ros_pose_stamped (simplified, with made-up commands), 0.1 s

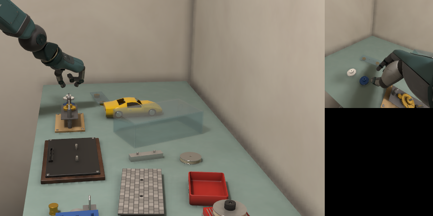R 568 -310 88, 47 19 -86, 36 -93 -1, 14, tips 15 27 124, 15 68 125, 6 44 74. Base. Camera -869 -650 512, 95 3 -32, 4 -100 3
pose: {position: {x: 0.5683, y: -0.3100, z: 0.0878}, orientation: {x: -0.949, y: -0.175, z: -0.259, w: 0.052}}
gripper: {position: 0.0139}
thumb: {thumb_x: 0.0149, thumb_y: 0.0267, thumb_z: 0.1239}
index: {index_x: 0.0149, index_y: 0.0676, index_z: 0.1252}
middle: {middle_x: 0.0061, middle_y: 0.0436, middle_z: 0.0736}
base: {forward: 0.0000, left: 0.0000, turn_left: 0.000}

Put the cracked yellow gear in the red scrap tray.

pose: {position: {x: 0.5196, y: -0.3228, z: 0.1038}, orientation: {x: -0.955, y: -0.143, z: -0.256, w: 0.047}}
thumb: {thumb_x: 0.0150, thumb_y: 0.0264, thumb_z: 0.1239}
index: {index_x: 0.0148, index_y: 0.0672, index_z: 0.1251}
middle: {middle_x: 0.0058, middle_y: 0.0437, middle_z: 0.0736}
base: {forward: 0.0001, left: 0.0000, turn_left: 0.000}
